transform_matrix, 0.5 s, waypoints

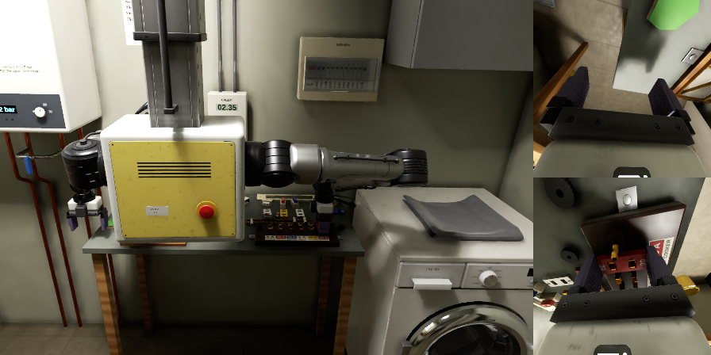R 328 -438 46, 0 0 -100, -100 5 0, 68. L 327 394 55, 0 0 -100, 0 -100 0, 94. Base. Camera -829 -147 698, 93 -7 -37, -6 -100 2
right matrix: -0.048 -0.999 0.000 0.328 -0.999 0.048 -0.002 -0.438 0.002 0.000 -1.000 0.046; gripper: 0.068
left matrix: 1.000 -0.001 0.000 0.327 -0.001 -1.000 0.000 0.394 0.000 0.000 -1.000 0.055; gripper: 0.094
base: 0.000 0.000 0.000

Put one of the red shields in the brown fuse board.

right matrix: -0.048 -0.999 -0.001 0.328 -0.999 0.048 -0.002 -0.438 0.002 0.001 -1.000 0.034; gripper: 0.083
